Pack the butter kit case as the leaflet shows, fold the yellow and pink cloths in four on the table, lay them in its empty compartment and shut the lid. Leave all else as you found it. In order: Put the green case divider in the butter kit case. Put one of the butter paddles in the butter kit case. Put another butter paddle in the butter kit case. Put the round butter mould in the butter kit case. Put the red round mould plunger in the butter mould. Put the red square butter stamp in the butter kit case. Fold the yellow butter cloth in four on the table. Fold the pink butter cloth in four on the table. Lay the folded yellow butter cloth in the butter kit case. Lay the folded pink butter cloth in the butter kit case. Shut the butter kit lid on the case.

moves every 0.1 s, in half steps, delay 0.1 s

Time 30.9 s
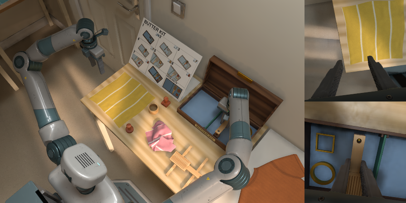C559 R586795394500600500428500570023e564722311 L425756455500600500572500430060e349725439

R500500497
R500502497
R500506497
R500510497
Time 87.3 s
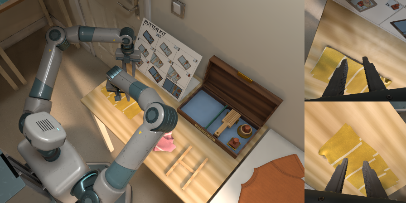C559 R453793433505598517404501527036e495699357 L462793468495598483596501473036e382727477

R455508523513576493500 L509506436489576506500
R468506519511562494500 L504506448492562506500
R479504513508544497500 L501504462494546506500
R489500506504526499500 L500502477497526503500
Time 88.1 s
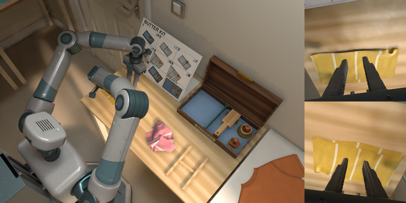C559 R444795437518597518429500570036e476692363 L464795457482597482571500430036e391730475

R494520494503502500510 L496518493500502500510
R487542493503506500500 L490542487500506500500
R482566490501510499500 L486564483500510500500
R480572492500510500500 L486572483500510500500e500532511
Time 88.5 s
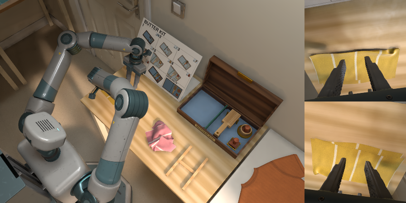C559 R443799437519596519430500571046e474693365 L463799456481597482570500429046e391732477

R484562493 L490562487
R493546493500504500500 L494546492500504500500
R496524496 L499524496
R500510497 L499510496
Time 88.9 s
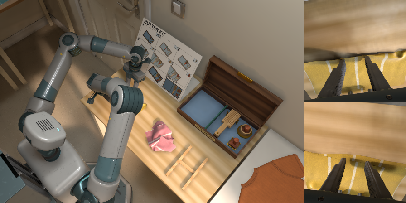C559 R441809436520596518433500574046e471695370 L461809454480596483567500426046e391736478

hold
hold
hold
R500504497500500500497 L500502497499500501497
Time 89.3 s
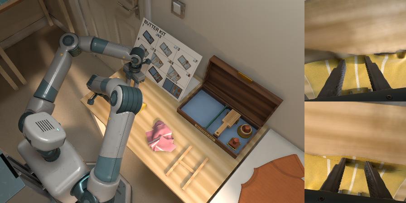C559 R441809436520596518433500574046e471695370 L461809454481597483567500426046e391736478

L500504497
R500504497500500500497
L499504499500500500497
R500504497500500500497
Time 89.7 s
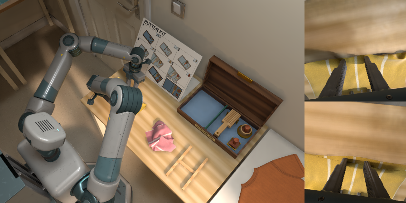C559 R441809436520596518433500574040e471695370 L461809454480596482567500426041e391736478

L499504499500500500497
R501504499500500500497
L500504497500500500497
R501504499499500501497
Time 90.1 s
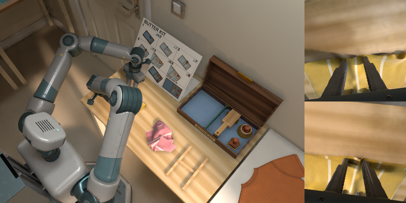C559 R441809436520596518433500574034e471695370 L461809454480596482567500425035e391736478

L500504497500500500497
R500504497500500500497
L499504499500500500497
R500504497500498500497
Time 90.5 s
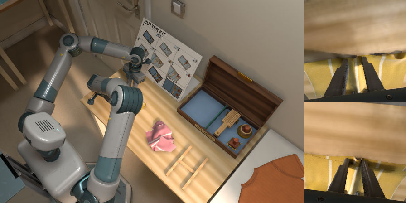C559 R441809436520596518433500574029e471695370 L461809454481597483567500425030e391736478

L499504499500498500497
R500504497500500500497
R500504497500500500500 L500504497499500501497
R500504497500500500497
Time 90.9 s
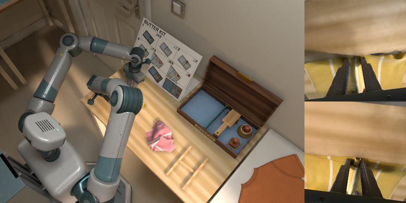C559 R441809436520596518433500574023e471695370 L461809454481597483567500426024e391736478

L500504497499500501497
R501504499500500500497
L500504497500500500497
R501504499500500500497
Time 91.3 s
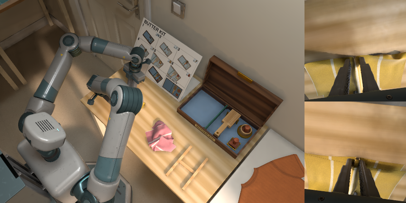C559 R441809436520596518433500574018e471695370 L461809454480596482567500426019e391736478

L499504499500500500497
R500504497500500500497
L499504499500500500497
R500504497500500500497
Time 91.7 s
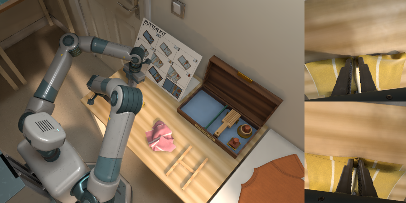C559 R441809436520596518433500574012e471695370 L461809454481596482567500426013e391736478

L500504497500500500497
hold
L500504497501500501497
hold
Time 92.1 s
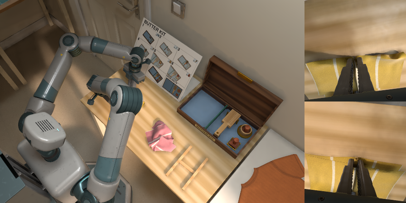C559 R441809436520596518433500574010e471695370 L461809454481597482567500426006e391736478

L499504499500500500497
hold
hold
hold
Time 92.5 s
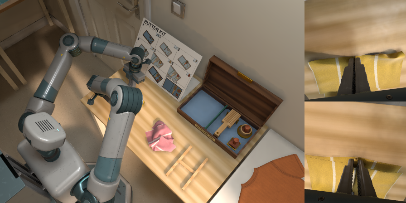C559 R441809436520596518433500574010e471695370 L461809454481597482567500425003e391736478

hold
L499504499500500503508
hold
hold
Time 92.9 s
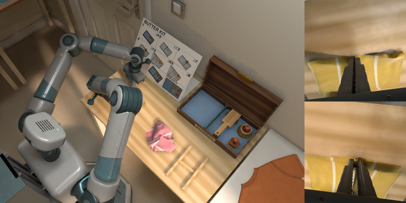C559 R441809436520596518433500574010e471695370 L461809454480596482567500425003e391737478

hold
hold
hold
R500504497500500500495 L500504497500498500490
